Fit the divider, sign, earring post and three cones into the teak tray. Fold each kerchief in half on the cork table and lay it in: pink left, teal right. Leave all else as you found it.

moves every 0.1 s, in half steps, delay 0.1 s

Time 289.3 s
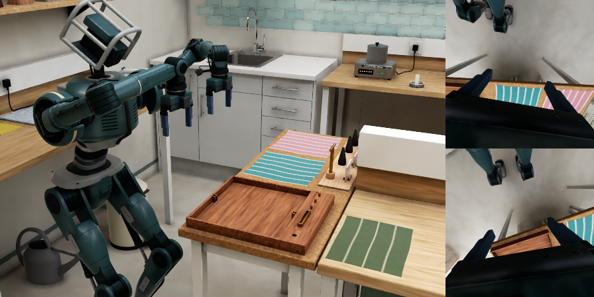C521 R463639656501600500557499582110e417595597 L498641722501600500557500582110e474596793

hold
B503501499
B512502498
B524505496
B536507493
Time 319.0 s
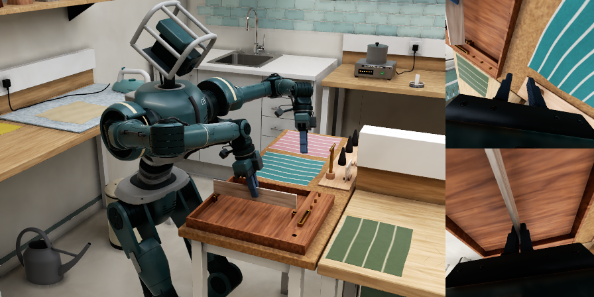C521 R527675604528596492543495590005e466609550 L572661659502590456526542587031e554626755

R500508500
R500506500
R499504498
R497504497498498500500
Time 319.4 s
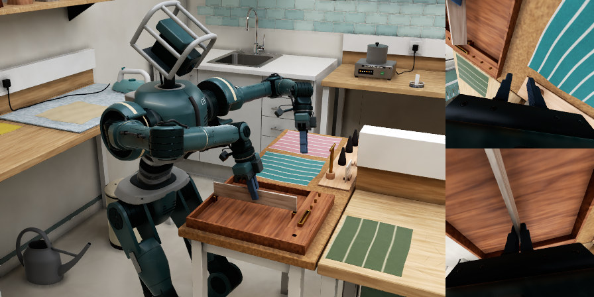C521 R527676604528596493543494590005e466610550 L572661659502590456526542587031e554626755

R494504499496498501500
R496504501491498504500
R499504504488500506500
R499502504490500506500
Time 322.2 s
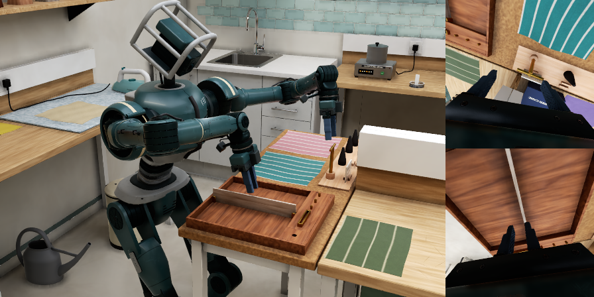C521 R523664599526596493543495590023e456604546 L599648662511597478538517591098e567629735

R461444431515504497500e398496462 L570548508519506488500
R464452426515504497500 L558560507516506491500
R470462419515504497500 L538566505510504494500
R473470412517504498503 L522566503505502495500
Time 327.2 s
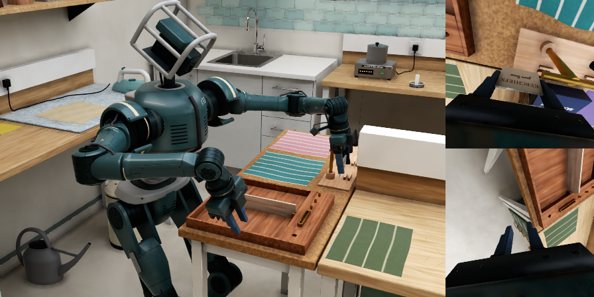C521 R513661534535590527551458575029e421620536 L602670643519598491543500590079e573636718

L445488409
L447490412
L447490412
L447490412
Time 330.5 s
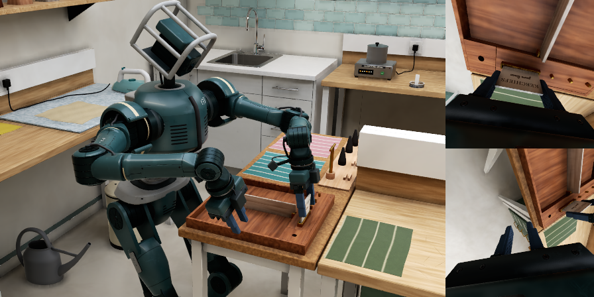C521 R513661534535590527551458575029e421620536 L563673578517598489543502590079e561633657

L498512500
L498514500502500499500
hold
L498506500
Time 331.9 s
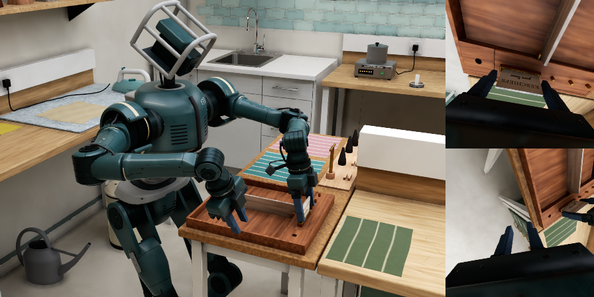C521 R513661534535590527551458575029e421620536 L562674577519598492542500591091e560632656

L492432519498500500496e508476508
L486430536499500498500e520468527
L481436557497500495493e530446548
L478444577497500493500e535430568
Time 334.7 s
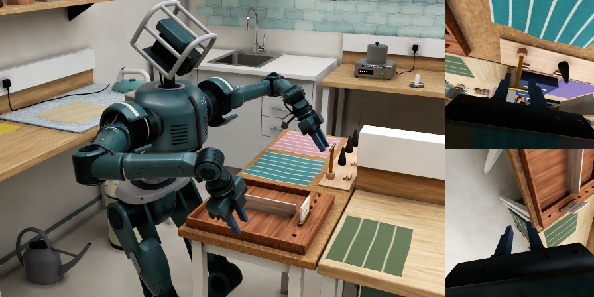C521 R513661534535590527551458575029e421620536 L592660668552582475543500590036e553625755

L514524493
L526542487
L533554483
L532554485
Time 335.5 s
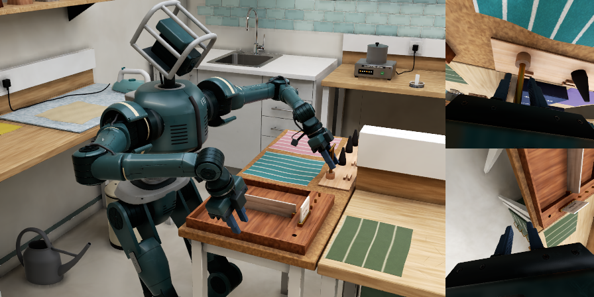C521 R513661534535590527551458575029e421620536 L601676664552582476543500590036e558627750

hold
L500500500500500500464
hold
hold
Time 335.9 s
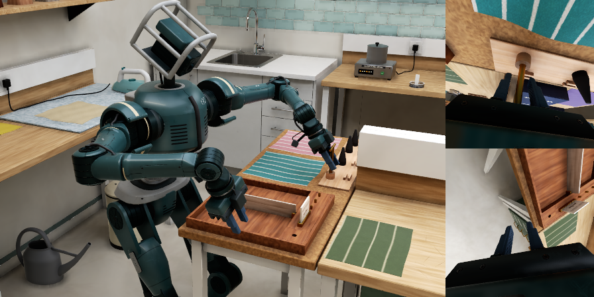C521 R513661534535590527551458575029e421620536 L602676664552582476543500590027e558627750

hold
hold
hold
hold
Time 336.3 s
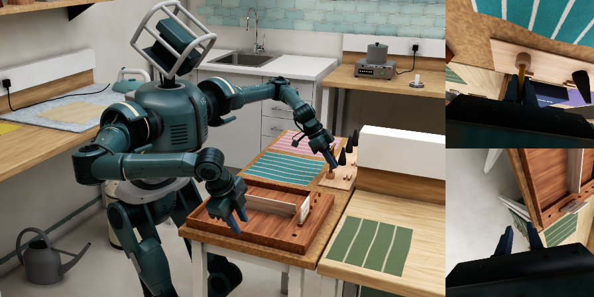C521 R513661534535590527551458575029e421620536 L601676664552582476543500590011e558627750

hold
L500488500
L498474500
L495450497
L485432494
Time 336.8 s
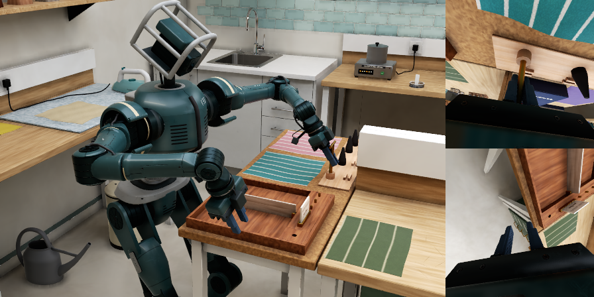C521 R513661534535590527551458575029e421620536 L601670663552582476543500590011e558627750

Re500500502 L467422482e511482486
L449424472
L436432456
L431442445
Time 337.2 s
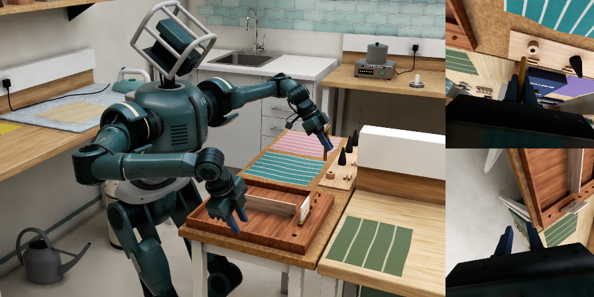C521 R513661534535590527551458575029e421620536 L591654658552582475543500590011e562623745

L431448437
L430452430
L432458422
L437464419e530462388
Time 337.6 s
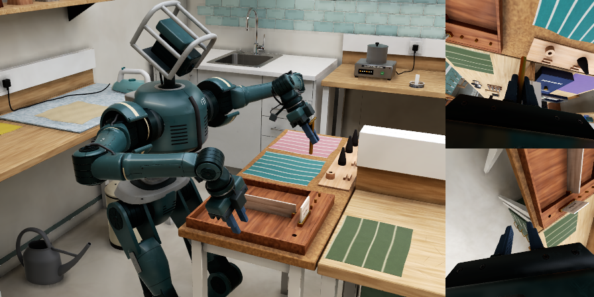C521 R513661534535590526551458575029e421620536 L576644643552582476543500590011e571616725

L438470414e521460384
L441476410e506450384
L446484405e495446390
L453488403e487460390
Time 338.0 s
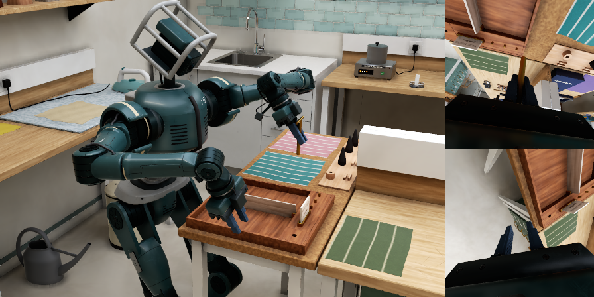C521 R513661534535590526551458575029e421619536 L563638623552582476542500591011e573606700

L460496400e482478391
L464504399
L469512396
L475518396
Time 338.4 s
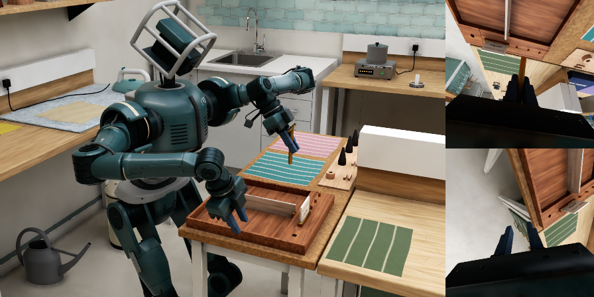C521 R513661534535590526551458575029e421619536 L555639601552582476542500591011e568603676

L481526395
L487530396
L494536396
L499542399
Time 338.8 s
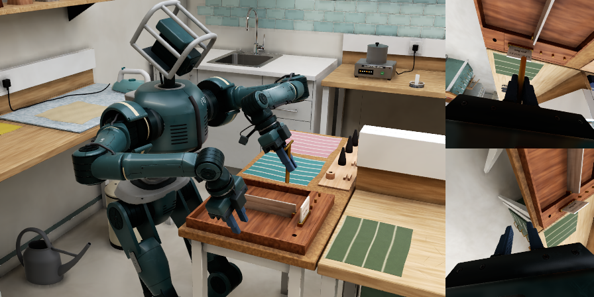C521 R513661534535590526551458575029e421619536 L552645579552582476542500591011e559605658

L506548403
L511554408
L513558425
L515558446
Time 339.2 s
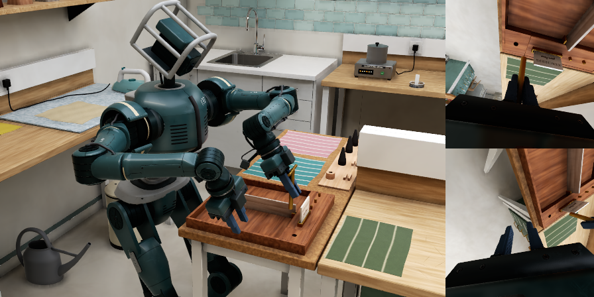C521 R513661534535590526551458575029e421619536 L553656559552582476542500591011e548613644

L513546470
L509532488
L505516497
hold
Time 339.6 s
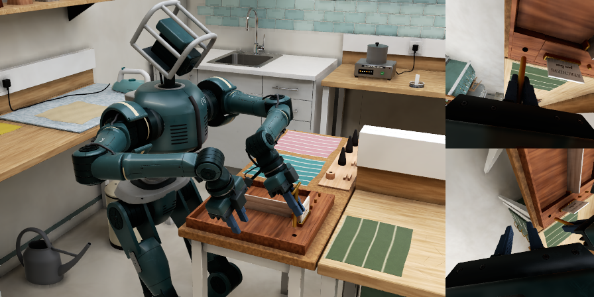C521 R513661534535590527551458575029e421619536 L554664555551582475543500590011e546617641

hold
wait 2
L500518500503504503500
L502536500504506507500
L502532500505504505500
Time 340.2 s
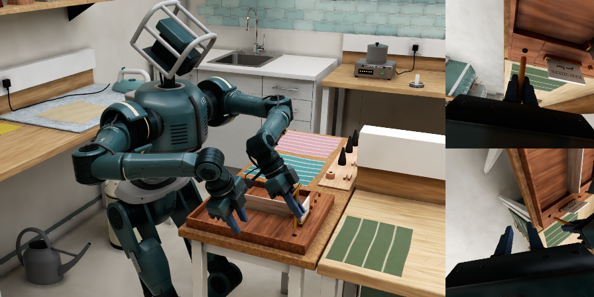C521 R513661534535590527551458575029e421619536 L555666555550583476544499590011e546619641

L500518500
L498508500
L500504500
L502504499
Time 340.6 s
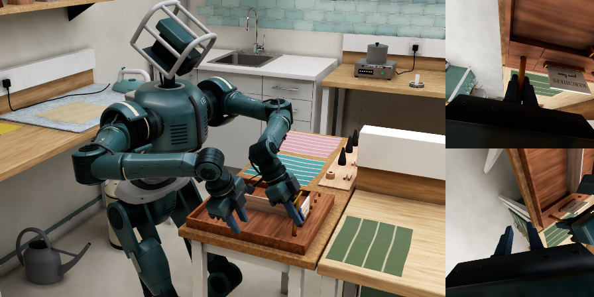C521 R513661534535590527551458575029e421619536 L555670555548584477545499589011e546620641

L504504499
L504502499
L504500499
L502504499499500498500
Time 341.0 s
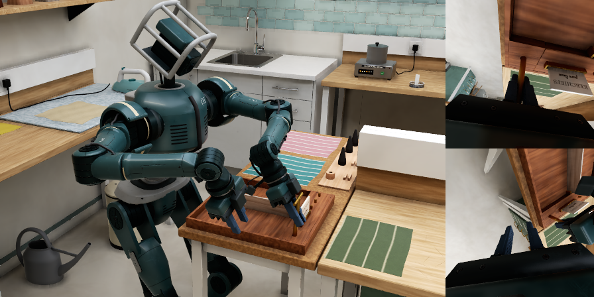C521 R513661534535590527551458575029e421619536 L555671555548585477545499589011e546621641

L500508500497500495500
L498514501496500493500
L498518501
L498520501499500498500
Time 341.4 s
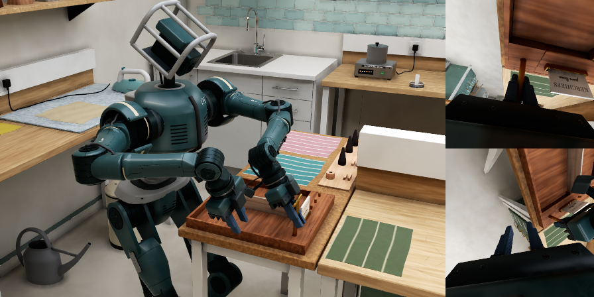C521 R513661534535590527551458575029e421619536 L555673555551582475545499589011e547622641

L498518501
hold
L500506500
hold
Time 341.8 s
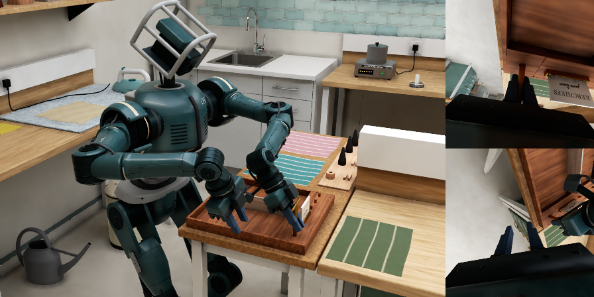C521 R513661534535590526551458575029e421619536 L555675555551582474545500589010e547623641

hold
L500506500502500500517
hold
hold
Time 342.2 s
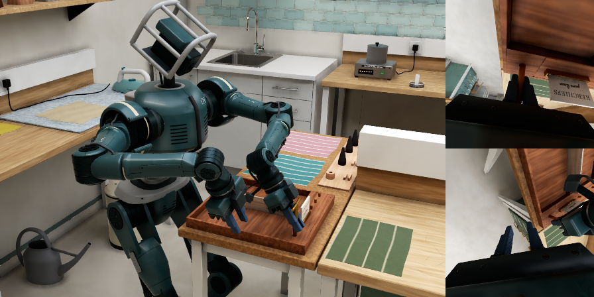C521 R513661534535590527551458575029e421619536 L555676555551582475545499589018e547623641

hold
hold
hold
L498496501
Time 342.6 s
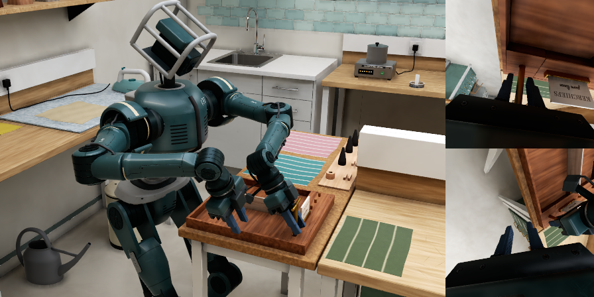C521 R513661534535590527551458575029e421619536 L555676555551582475545499589028e547623641

L493490503
L484474509
L470454514
L465442525
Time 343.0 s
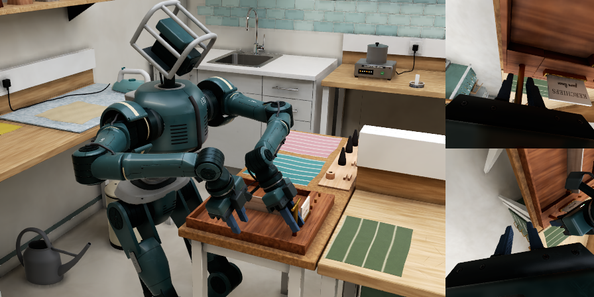C521 R513661534535590527551458575029e421619536 L552672556551582475545499589028e547619641

L468444542
L483458562500498502503
L501478582501496504500
L517494594503494505500
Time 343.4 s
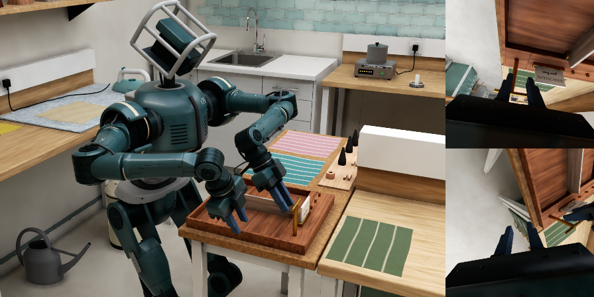C521 R513661534535590527551458575029e421619536 L547661567551582475545500589031e555613650

L526502599503494505500e557504573
L532504602503494505505
L535506605503492507500
L538506601503492507500
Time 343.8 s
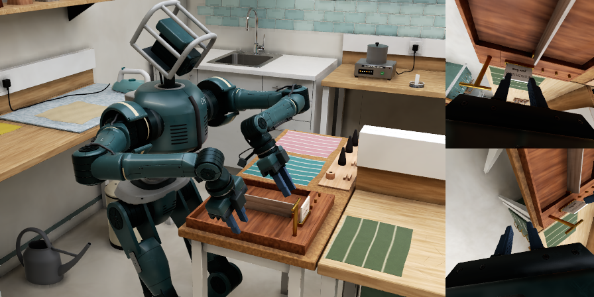C521 R513661534535590527551458575029e421619536 L553661589549584478541500591036e566613667

L540506602503494505500
L540506600503494505504
L542506600503494507500
L543504596503494507500
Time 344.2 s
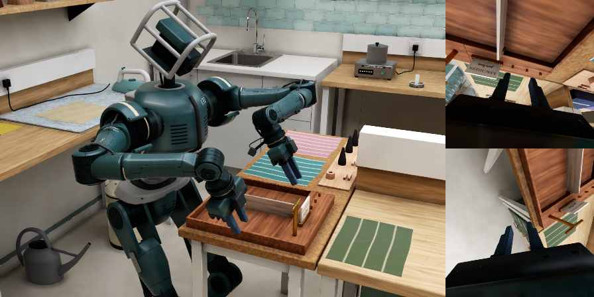C521 R513661534535590527551458575029e421619536 L561662611546587481537501593040e574615689

L544504594503492505500
L546504595503492505505
L548504595503494505500
L550504596503494505500
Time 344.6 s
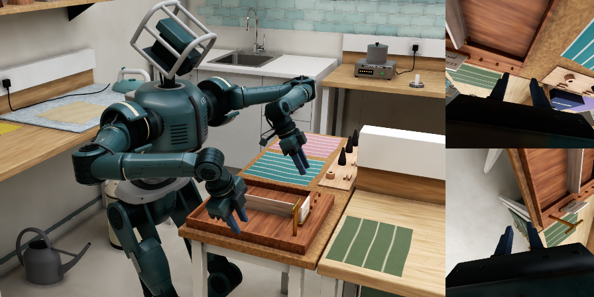C521 R513661534535590527551458575029e421619536 L571663631544589484532501595045e574617712

L552504594503494505500
L552504592501494504503
L554504593501494504500
L555504591503494505500
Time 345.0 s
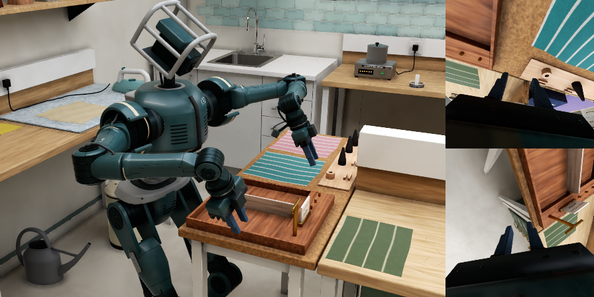C521 R513661534535590527551458575029e421619536 L582664652541590487528501596048e567621736

L557504589503494505500
L560504588501494504500
L560504588501494504500
L560504586503494505500
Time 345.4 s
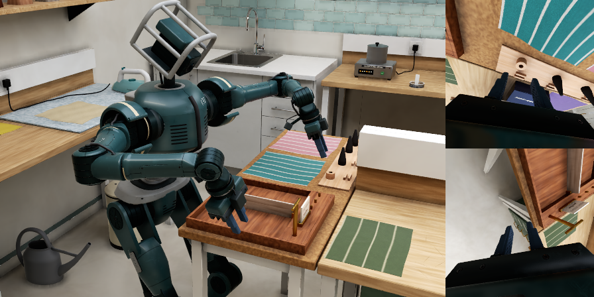C521 R513661534535590527551458575029e421619536 L595665671538592490524501597048e557624751

L562502584503494505500
L564502579501494504500
L563504574501494504500
L553504562501494502500
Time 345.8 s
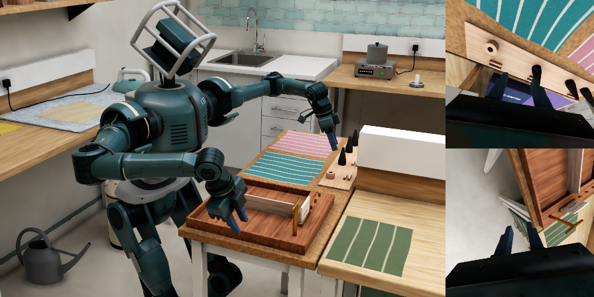C521 R513661534535590527551458575029e421619536 L608666689535593492520501598048e551625758

L539502542501496502500
L524500522
hold
L502500500
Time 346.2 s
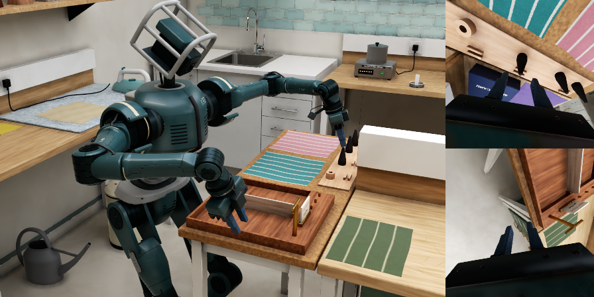C521 R513661534535590527551458575029e421619536 L615666697533594493518501598048e550625758

hold
L500500500
L500506500
L498520500
L498542500
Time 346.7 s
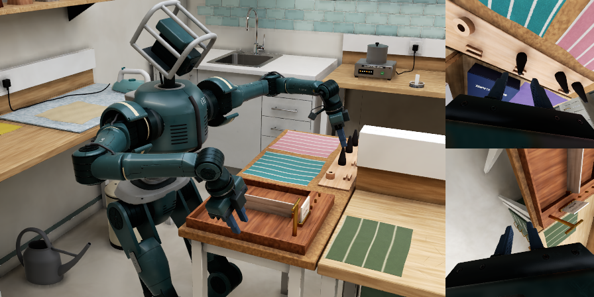C521 R513661534535590527551458575029e421619536 L615668697533594494518500598048e550625758

L498562501
L498570501
L498566500
L499552498
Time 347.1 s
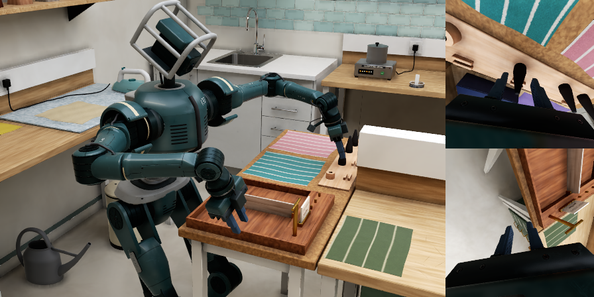C521 R513661534535590527551458575029e421619536 L615682697533594494518500598048e550626759

L500530500
L500514500
hold
L500500500
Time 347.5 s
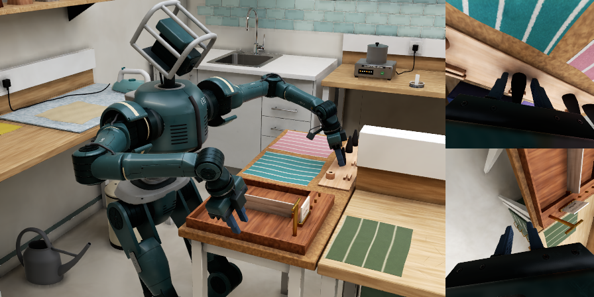C521 R513661534535590527551458575029e421619536 L615686697533594494518500598048e550626758

L500500500500500500460
L500500500500500500460
L500500500500500500460
L500500500500500500466
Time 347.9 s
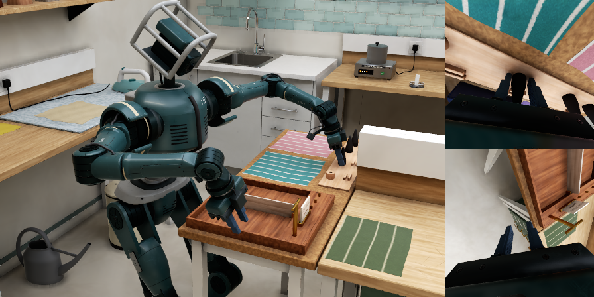C521 R513661534535590527551458575029e421619536 L615686697533594494518500598029e550626758

hold
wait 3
L499490498
L497478493500502500500
L489464477500506500500
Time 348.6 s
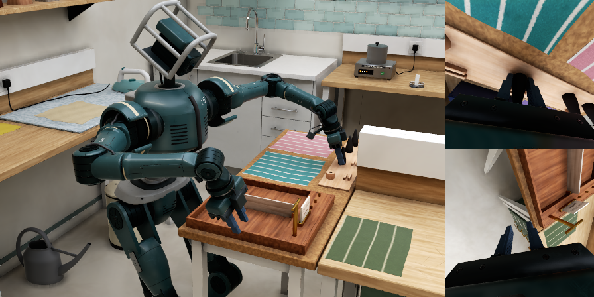C521 R513661534535590527551458575029e421619536 L615684696534594493518500598029e550626758

L480454454500512500500
L471452432500520500500
L463456413500526500500
L458460406500528500500
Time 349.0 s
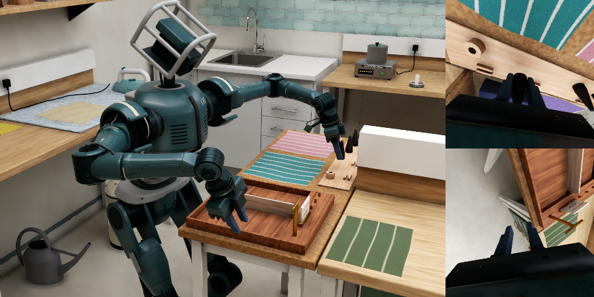C521 R513661534535590527551458575029e421619536 L609674683532594489532500595029e554625754

L457462402500530500500
L457468402500530500500
L456470399500530500500
L455472401500528500500e537484437
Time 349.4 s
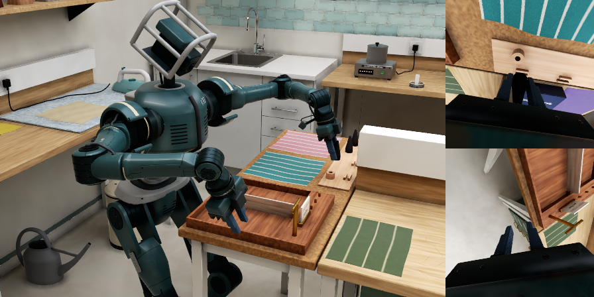C521 R513661534535590526551458575029e421619536 L599667661530594483552500585029e563625742

L455474401500530502500
L456476399500530502500
L456480399498530500500
L455482401498530500500
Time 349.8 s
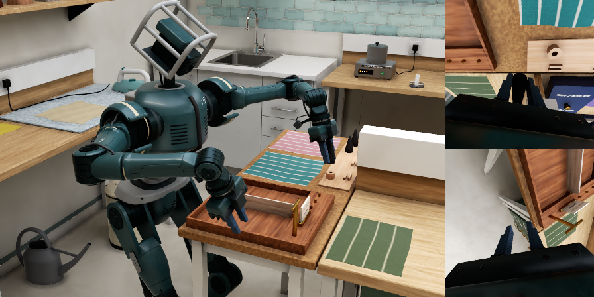C521 R513661534535590526551458575029e421619536 L589661639524594476570500572029e571622726

L453484401500530500500
L454486399500530500500
L452490396498530500500
L454494399498530500500
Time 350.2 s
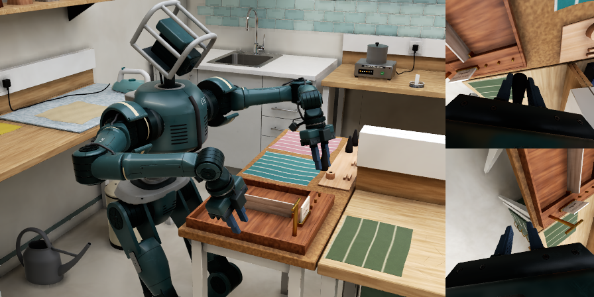C521 R513661534535590526551458575029e421619536 L579658617519594472584500554029e575620706

L455500403500528500500e500492414
L459510412500526500500e495496423
L466524426498522500500
L479542456498514500500
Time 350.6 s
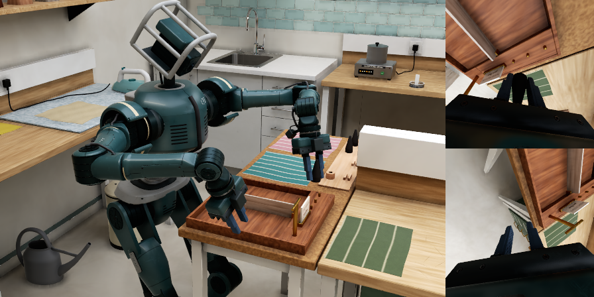C521 R513661534535590526551458575029e421619536 L570661598513594469593500537029e574620689

L490552479
L497544495500502502500
L500530500
L500514500
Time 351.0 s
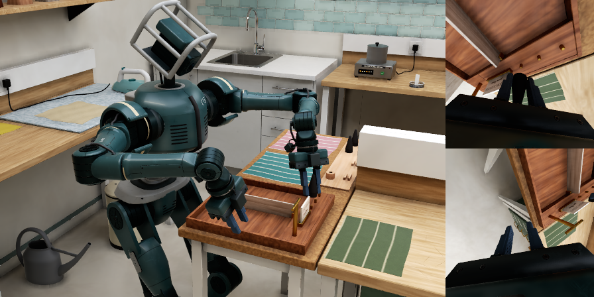C521 R513661534535590527551458575029e421619536 L569670595511594468594500534029e574624687

hold
L500500502
hold
hold
hold
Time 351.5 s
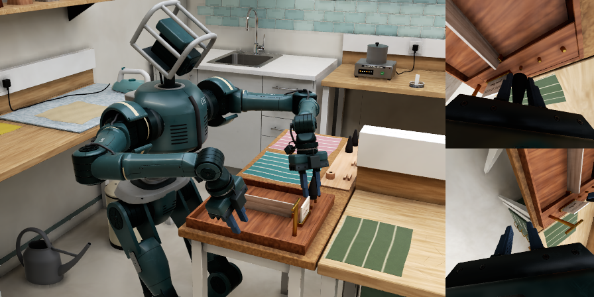C521 R513661534535590527551458575029e421619536 L569670596511594468594500534029e574625687

L500516498500500498500
L500530498
L500530498
L500520500
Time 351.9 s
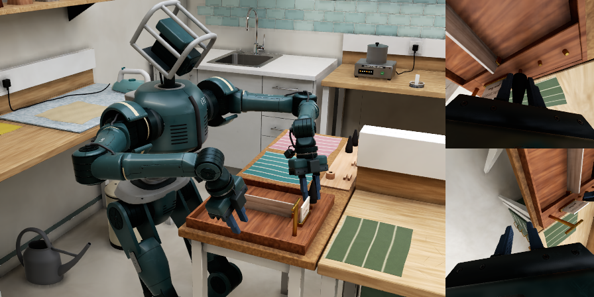C521 R513661534535590527551458575029e421619536 L569675595512594468594500534029e574627687

L500516500
L500514500
L500514500
L500514500
